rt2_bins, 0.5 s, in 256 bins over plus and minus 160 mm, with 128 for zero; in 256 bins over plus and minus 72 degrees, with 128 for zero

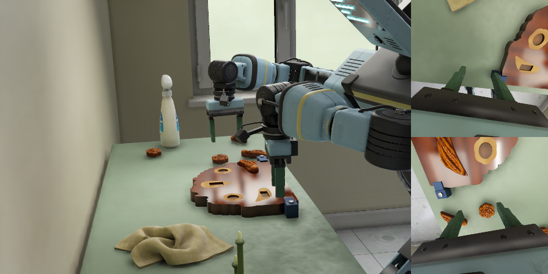R 410 -518 101, -1 2 -100, 98 -19 -1, 75. L 492 -37 108, -1 -1 -100, -37 -93 1, 60. Base. Camera 1078 1024 568, -35 -90 -27, -93 37 -5

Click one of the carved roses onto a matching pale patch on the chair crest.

0 131 100 106 128 128 124 82 128 128 128 128 128 128 116 128 128 128
